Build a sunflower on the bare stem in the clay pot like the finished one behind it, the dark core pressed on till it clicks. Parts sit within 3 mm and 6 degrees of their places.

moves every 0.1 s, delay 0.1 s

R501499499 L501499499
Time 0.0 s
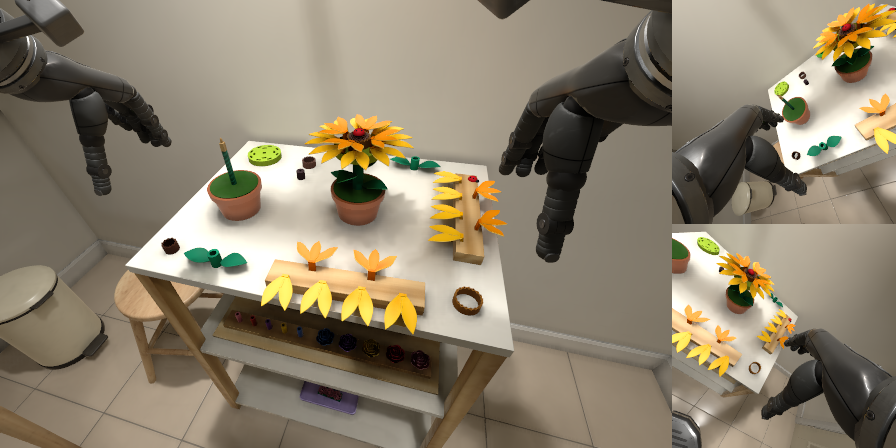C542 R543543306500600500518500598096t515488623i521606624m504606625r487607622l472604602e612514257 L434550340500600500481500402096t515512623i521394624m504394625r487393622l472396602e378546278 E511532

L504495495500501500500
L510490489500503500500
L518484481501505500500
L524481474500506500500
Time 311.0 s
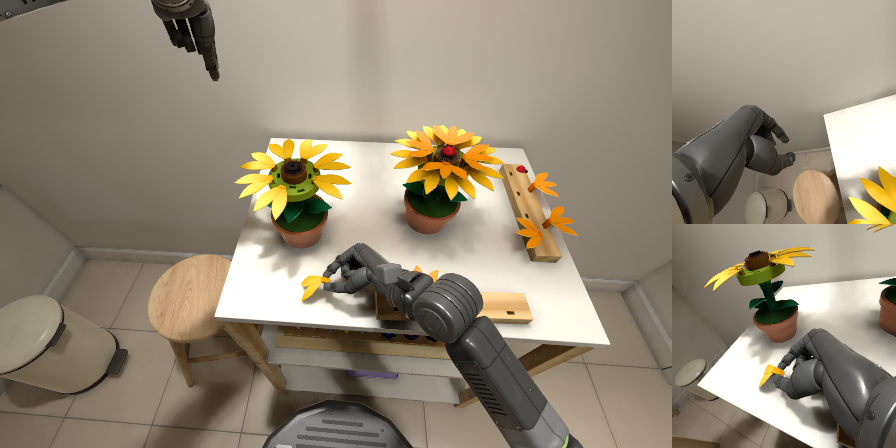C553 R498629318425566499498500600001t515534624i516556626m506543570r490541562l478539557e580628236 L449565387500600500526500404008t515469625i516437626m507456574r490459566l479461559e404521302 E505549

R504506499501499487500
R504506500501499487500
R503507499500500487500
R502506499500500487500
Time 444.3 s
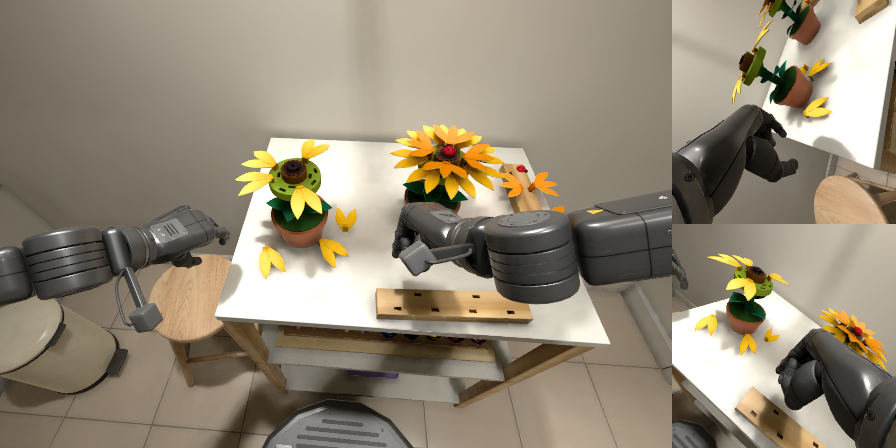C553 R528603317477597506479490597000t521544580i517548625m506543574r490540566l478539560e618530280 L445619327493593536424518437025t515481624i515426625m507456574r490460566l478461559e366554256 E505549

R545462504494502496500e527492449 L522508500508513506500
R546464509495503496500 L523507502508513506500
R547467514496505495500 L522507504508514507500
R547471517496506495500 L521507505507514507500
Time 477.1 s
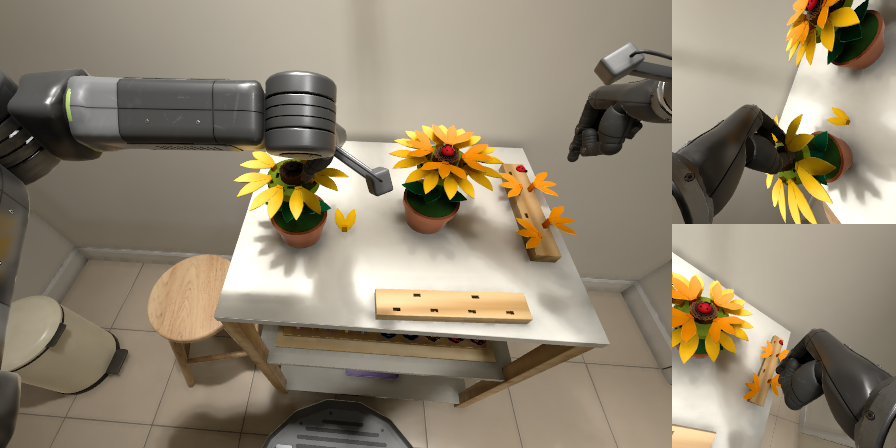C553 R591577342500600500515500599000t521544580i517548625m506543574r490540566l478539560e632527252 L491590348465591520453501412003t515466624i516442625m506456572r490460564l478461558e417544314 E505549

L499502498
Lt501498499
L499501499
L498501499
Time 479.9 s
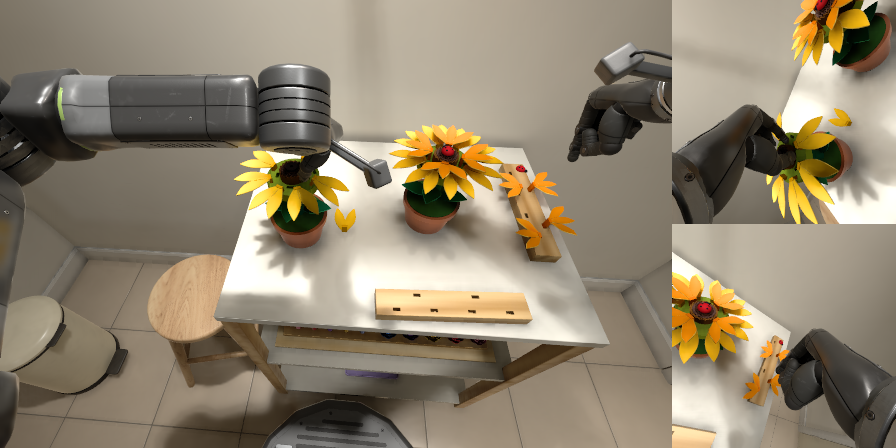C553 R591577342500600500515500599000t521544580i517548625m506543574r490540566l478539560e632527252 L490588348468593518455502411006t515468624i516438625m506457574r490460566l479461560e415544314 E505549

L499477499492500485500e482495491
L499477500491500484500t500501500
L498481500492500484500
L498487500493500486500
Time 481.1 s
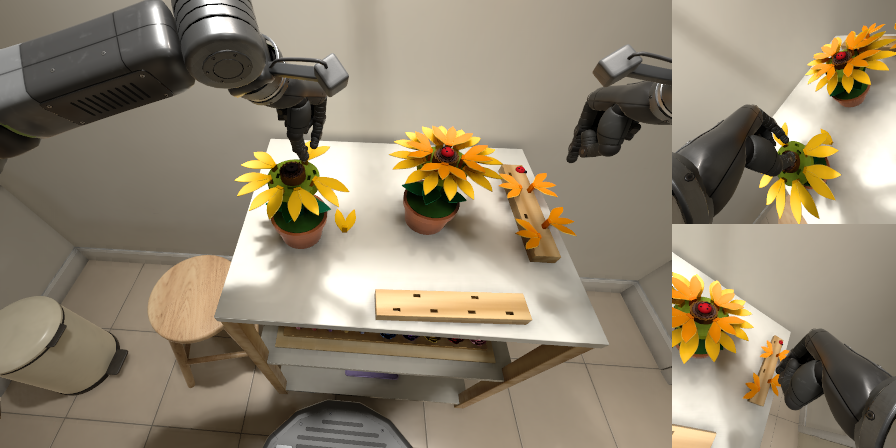C553 R591577342500600500515500599000t521544580i517548625m506543574r490540566l478539560e632527252 L491577348500600500456500410007t515469624i516438625m506457574r490460566l479461560e404545308 E505549

Lt548460477i505436485m496446551r497473548l496493529
Lt535448462i508438475m495402528r493421546l487459544
Lt504446456i511461476m500404494r493402515l480423522
Lt491465471i508482485m502443476r496424484l483430499
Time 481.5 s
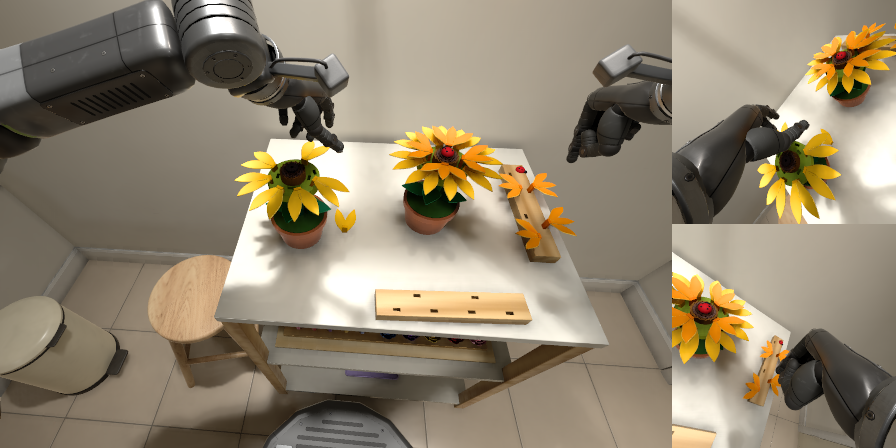C553 R591577342500600500515500599000t521544580i517548625m506543574r490540566l478539560e632527252 L491577348500600500456500410027t566432604i519376614m502405627r487433616l475453591e404545308 E505549

Lt494485486i504497497m503489492r500476488l496458482
Lt499501501i498508508m501508506r500497497l500489491
Lt498516511i491538525m500545520r501526514l501503502
Lt487529514i491570526m500587501r504568509l506536515
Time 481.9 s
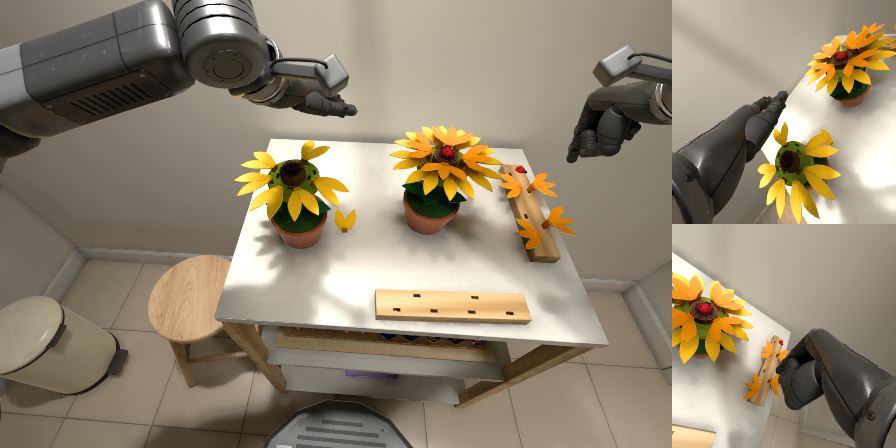C553 R591577342500600500515500599000t521544580i517548625m506543574r490540566l478539560e632527252 L491577348500600500456500410026t561399575i526362603m504355610r483364606l460382589e404545308 E505549

Lt475540507i496579514m502590463r507591475l514571498
Lt468540495i499552501m502556454r506567450l516569469
Lt476529492i500522497r503527454l506541461
Li500505499m500503491l505510472
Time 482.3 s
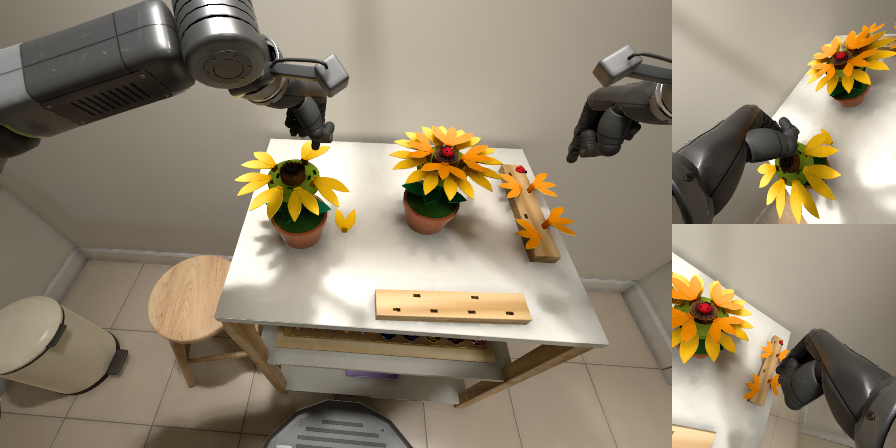C553 R591577342500600500515500599000t521544580i517548625m506543574r490540566l478539560e632527252 L491577348500600500456500410000t536439587i517443627m506454588r489457588l472452589e404545308 E505549

Lt494506499i500502500m500501494r500500493l503500490
Lt497503499i500502499r500500498l501500495
Li500504499m501499496
hold
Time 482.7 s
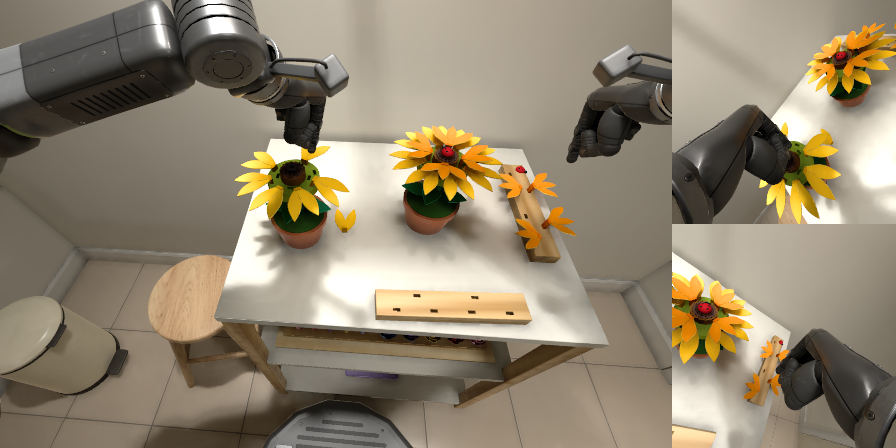C553 R591577342500600500515500599000t521544580i517548625m506543574r490540566l478539560e632527252 L491577348500600500456500410000t522455582i517450625m506457576r490460566l477461561e404545308 E505549

hold
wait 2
L500507498
L500514498
L499518498
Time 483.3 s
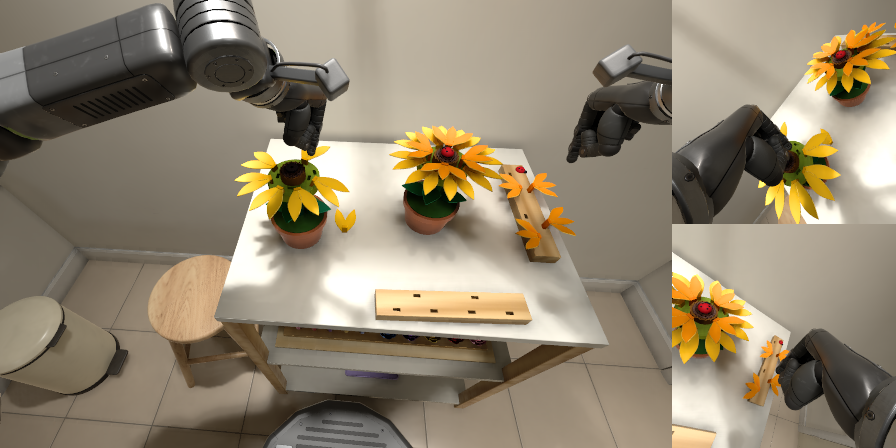C553 R591577342500600500515500599000t521544580i517548625m506543574r490540566l478539560e632527252 L491579348500600500456500410000t521456581i517452625m507456574r490460566l478462560e404545308 E505549

L499516498
L499510498
L499504498
hold
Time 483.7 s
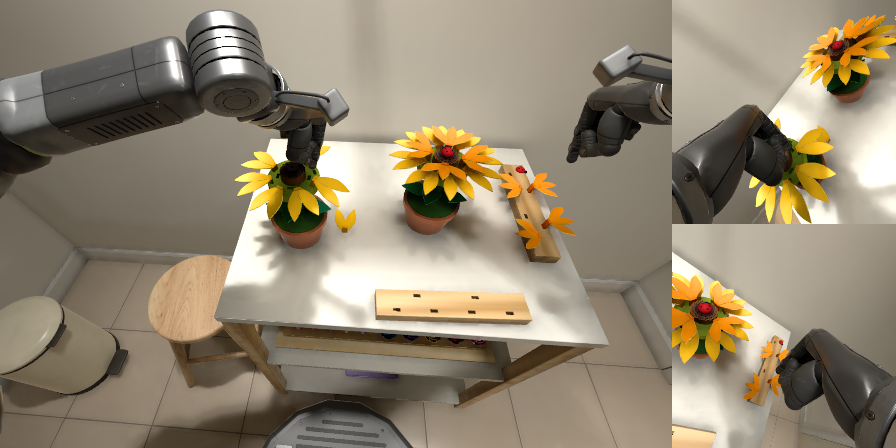C553 R591577342500600500515500599000t521544580i517548625m506543574r490540566l478539560e632527252 L491584347500600500456500410000t521456581i517452625m507456574r490460566l478462560e403549308 E505549

hold
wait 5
L500504499
L501510498
L501511498
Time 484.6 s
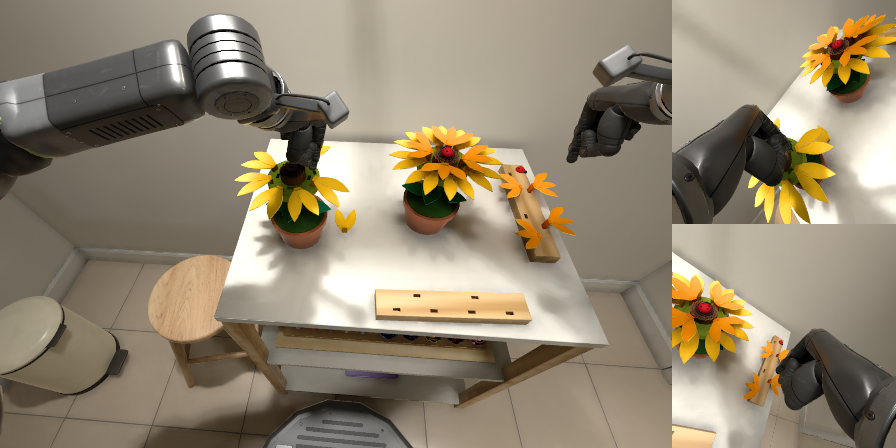C553 R591577342500600500515500599000t521544580i517548625m506543574r490540566l478539560e632527252 L491586347500600500456500410000t521456581i517452625m507456574r490460566l478462560e403549308 E505549

L500508499
L499505499
L498503499
L497501500
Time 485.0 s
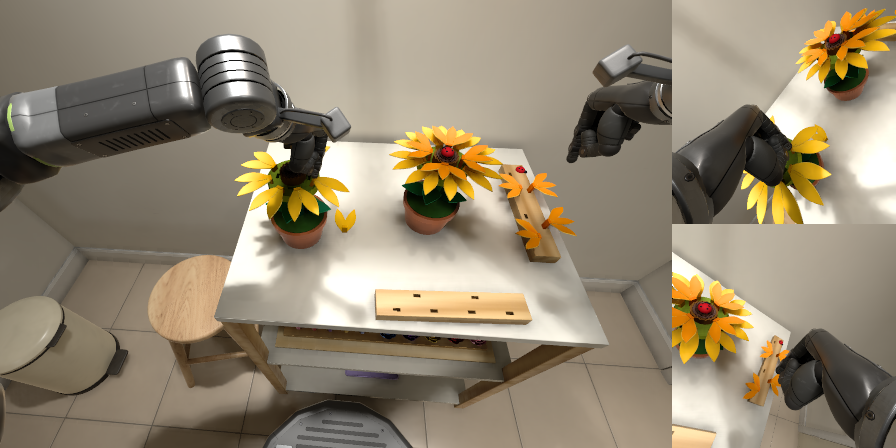C553 R591577342500600500515500599000t521544580i517548625m506543574r490540566l478539560e632527252 L492589347500600500456500410000t521456581i517452625m507456574r490460566l478462560e403551308 E505549

L497500500
L497500500
hold
L498500499
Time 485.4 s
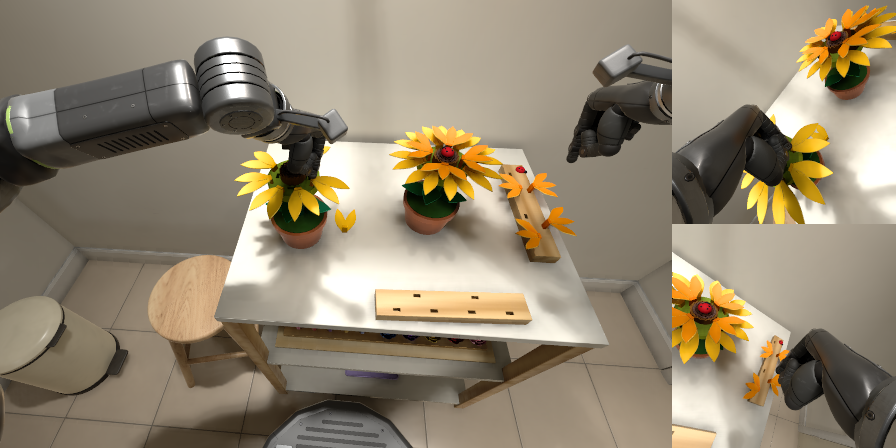C553 R591577342500600500515500599000t521544580i517548625m506543574r490540566l478539560e632527252 L491590347500600500456500410000t521456581i517452625m507456574r490460566l478462560e403552308 E505549

L499500499
L499500499
L499500500
L498500500
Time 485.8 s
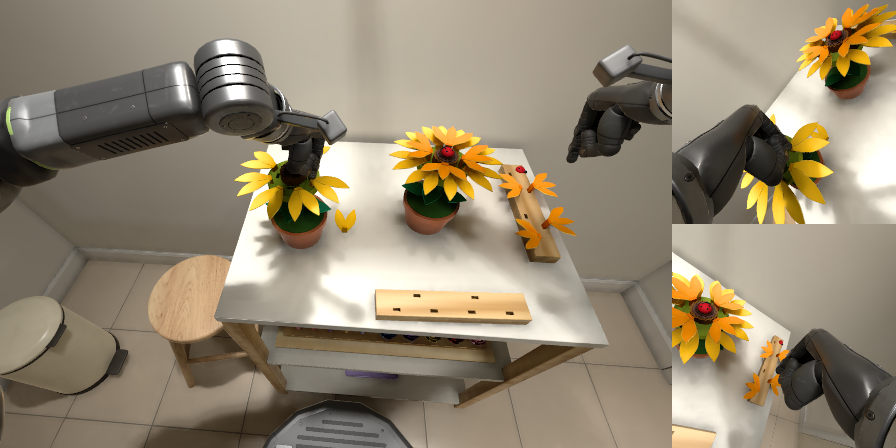C553 R591577342500600500515500599000t521544580i517548625m506543574r490540566l478539560e632527252 L491590348500600500456500410000t521456581i517452625m507456574r490460566l478462560e403552308 E505549

L498500499
L498500499
L499500499
hold
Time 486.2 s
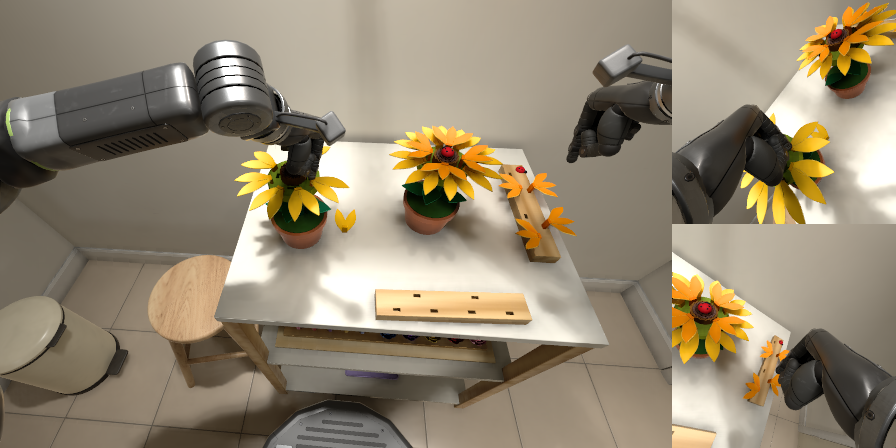C553 R591577342500600500515500599000t521544580i517548625m506543574r490540566l478539560e632527252 L490591348500600500456500410000t521456581i517452625m507456574r490460566l478462560e402552308 E505549

hold
L499498499
L499497499
L499494499
L499491499
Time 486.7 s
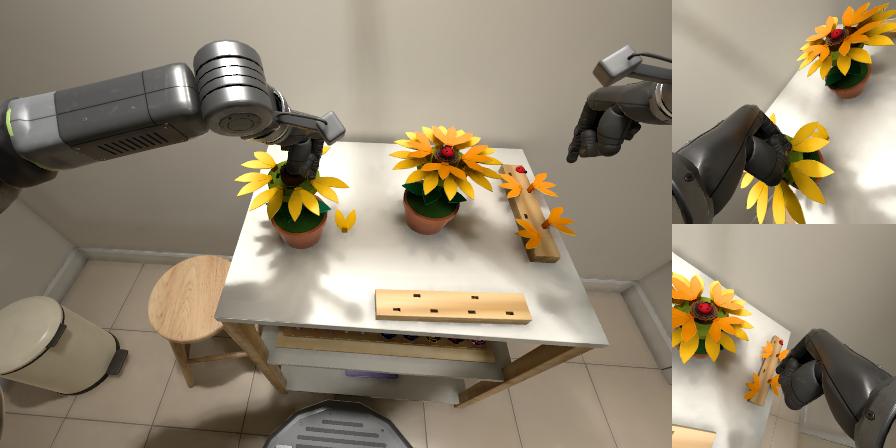C553 R591577342500600500515500599000t521544580i517548625m506543574r490540566l478539560e632527252 L490591348500600500456500410000t521456581i517452625m507456574r490460566l478462560e402552308 E505549

L499487499
L499484499
L499483499
L499484499e502489501
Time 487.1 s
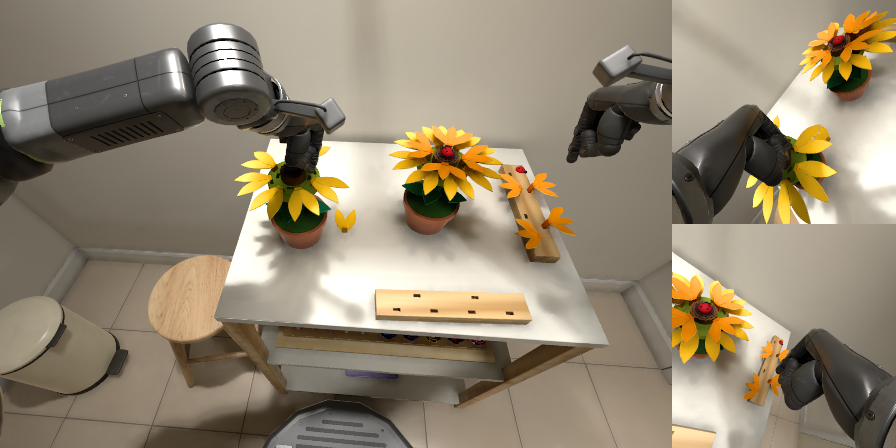C553 R591577342500600500515500599000t521544580i517548625m506543574r490540566l478539560e632527252 L490586348500600500456500410000t521456581i517452625m507456574r490460566l478462560e403550308 E505549

L499489499
hold
hold
hold
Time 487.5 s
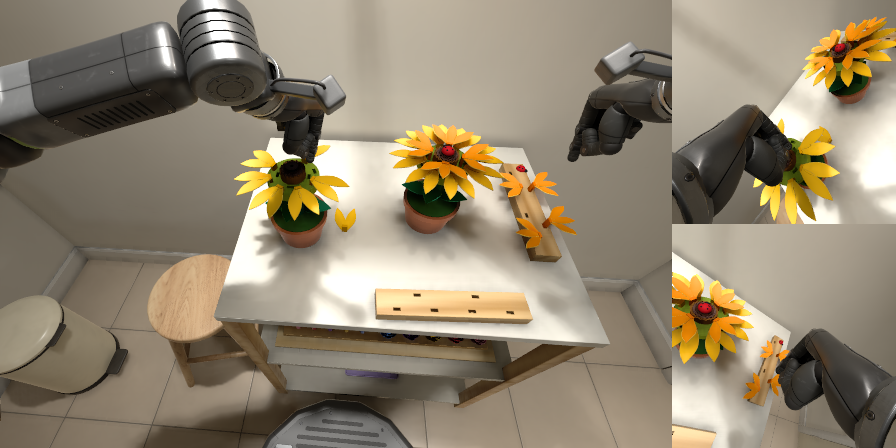C553 R591577342500600500515500599000t521544580i517548625m506543574r490540566l478539560e632527252 L490581348500600500456500410000t521456581i517452625m507456574r490460566l478462560e403547308 E505549

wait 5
L499508498
L499516498
L499518498
L499513499
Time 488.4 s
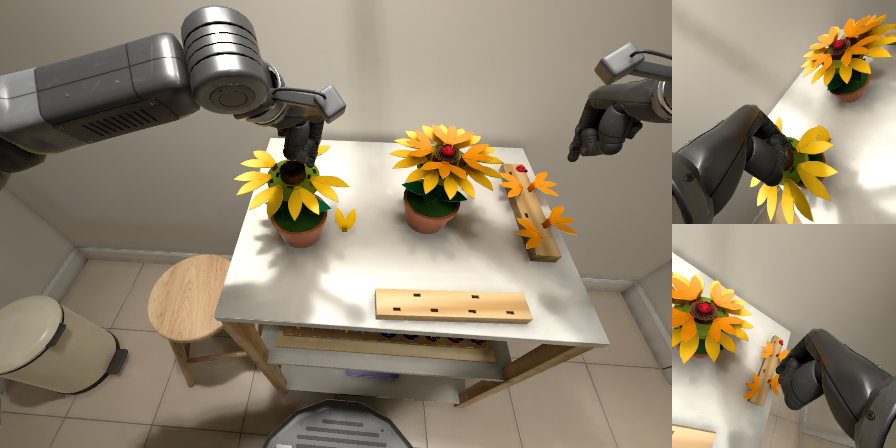C553 R591577342500600500515500599000t521544580i517548625m506543574r490540566l478539560e632527252 L490585347500600500456500410000t521456581i517452625m507456574r490460566l478462560e402549308 E505549

L499508499
L499505499
L499503499
L499502499
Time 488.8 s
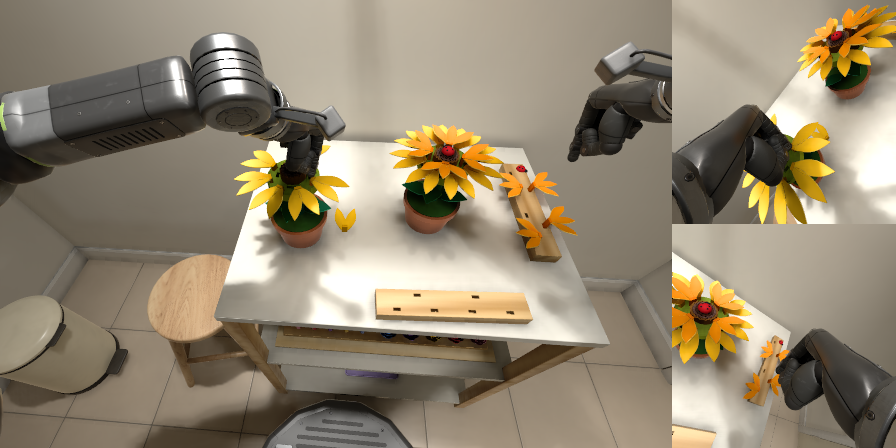C553 R591577342500600500515500599000t521544580i517548625m506543574r490540566l478539560e632527252 L490589347500600500456500410000t521456581i517452625m507456574r490460566l478462560e402551307 E505549

L499501499
L498500499
hold
L499500499
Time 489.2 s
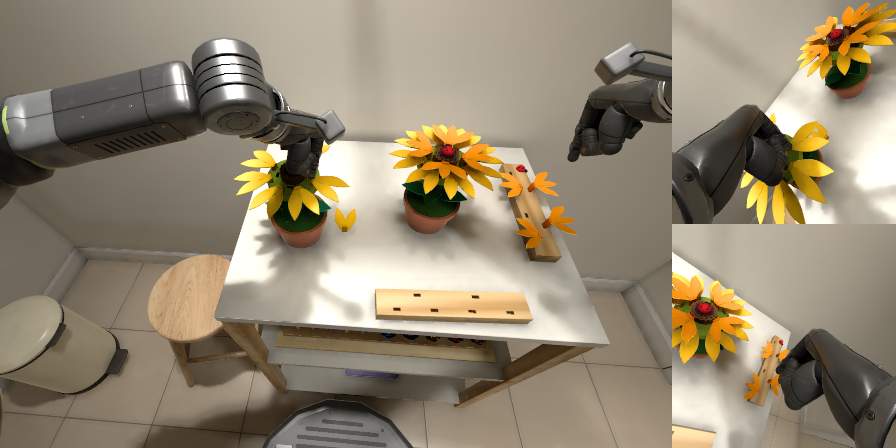C553 R591577342500600500515500599000t521544580i517548625m506543574r490540566l478539560e632527252 L490590347500600500456500410000t521456581i517452625m507456574r490460566l478462560e402552307 E505549

hold
hold
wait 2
L499498499
L499497499
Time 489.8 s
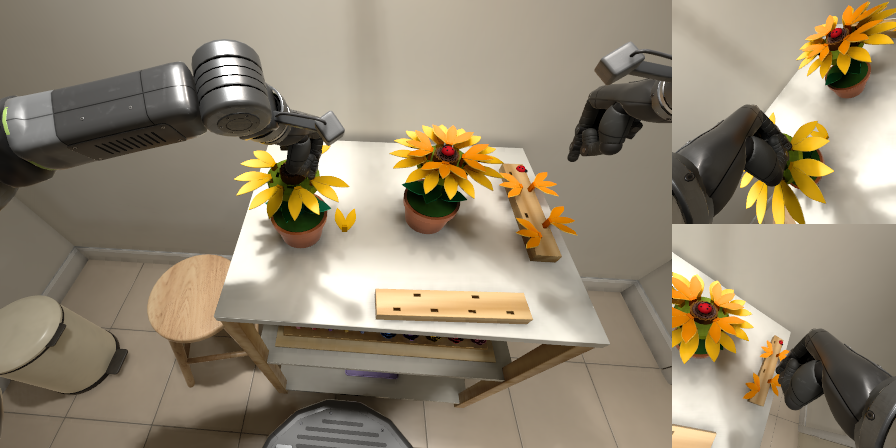C553 R591577342500600500515500599000t521544580i517548625m506543574r490540566l478539560e632527252 L490591347500600500456500410000t521456581i517452625m507456574r490460566l478462560e402552307 E505549

L499494499
L499491499
L499488499
L499487500
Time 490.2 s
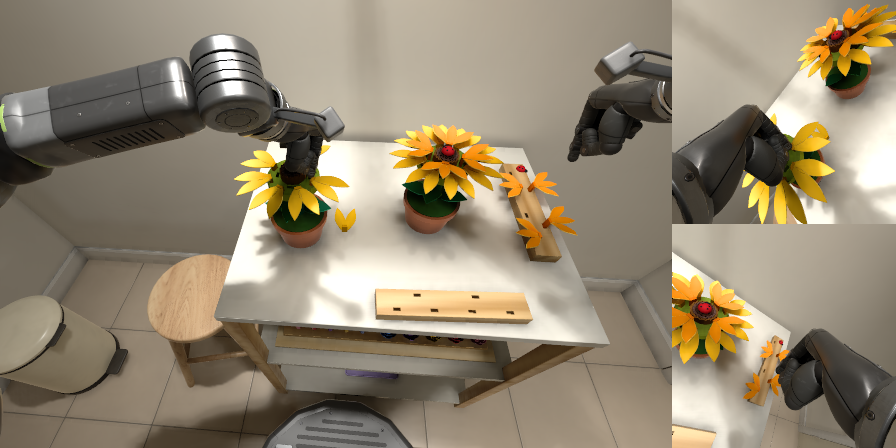C553 R591577342500600500515500599000t521544580i517548625m506543574r490540566l478539560e632527252 L490589347500600500456500410000t521456581i517452625m507456574r490460566l478462560e402551307 E505549

L503489507
L507493514
L511496521
L512499525e517497509
